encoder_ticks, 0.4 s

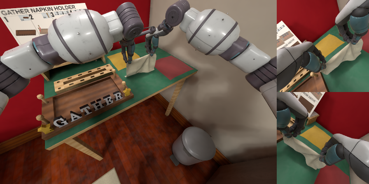R joints 107 50 -57 96 70 -73 16, 852 -247 140, -1 0 -100, 91 42 -1, 0, tips 25 52 153, 29 70 153, 8 63 155. L joints 120 19 -78 100 48 -98 83, 796 -87 139, 1 0 -100, -99 -16 -1, 0, tips 23 -54 153, 31 -72 155, 6 -65 152. Torso joints 272. Base. Camera 257 -18 458, 65 -15 -75, -23 -97 0
3266,2622,1399,3145,2840,1213,2226,0,25,52,153,29,70,153,8,63,155,3418,2266,1165,3181,2597,933,2987,0,23,-54,153,31,-72,155,6,-65,152,272,0,0,2048

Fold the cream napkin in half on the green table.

3251,2662,1395,3193,2849,1225,2242,0,25,79,140,29,56,147,7,51,149,3414,2263,1154,3217,2601,914,3022,0,25,-82,140,29,-54,147,7,-61,150,272,0,0,2048
